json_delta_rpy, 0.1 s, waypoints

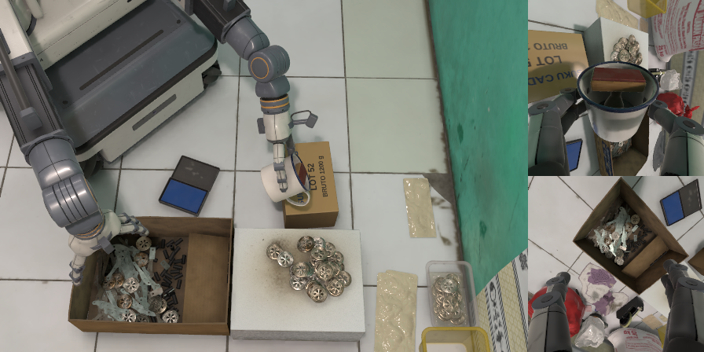R 586 -314 324, 0 0 -100, 0 100 0, 126, tips 0 -75 146, 12 74 147, -12 74 147. L 673 69 237, 58 -35 -74, 45 -62 64, 74, tips 0 47 145, 12 -44 147, -12 -44 147. Camera 1048 -353 1388, -32 30 -90, 69 72 0

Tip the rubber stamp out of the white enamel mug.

{"right": {"position": {"x": 0.0, "y": 0.1, "z": 0.1}, "rotation": {"roll": 0.0, "pitch": -0.1, "yaw": 0.0}}, "left": {"position": {"x": -18.6, "y": 32.6, "z": -16.9}, "rotation": {"roll": -5.1, "pitch": 9.8, "yaw": 8.1}, "grip": 0.47, "thumb": {"thumb_x": 0.0, "thumb_y": -27.1, "thumb_z": -4.6}, "index": {"index_x": 0.0, "index_y": 22.2, "index_z": -3.0}, "middle": {"middle_x": 0.0, "middle_y": 22.2, "middle_z": -3.0}}}
